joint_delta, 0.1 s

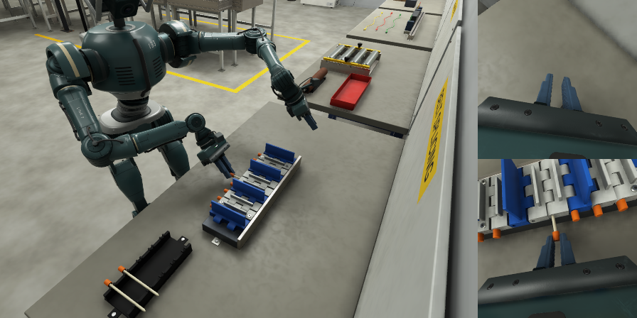R joints 60 11 -78 91 -155 76 63, 542 52 39, 63 17 -76, 26 -97 0, 11. L joints 98 43 -106 77 -120 75 85, 642 373 149, 44 43 -79, 70 -71 1, 18. Torso joints 402. Base. Camera 1109 -450 707, -56 54 -62, 69 73 1

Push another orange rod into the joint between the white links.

R509482505448505472481489 L499499500497501499499500 B500500500
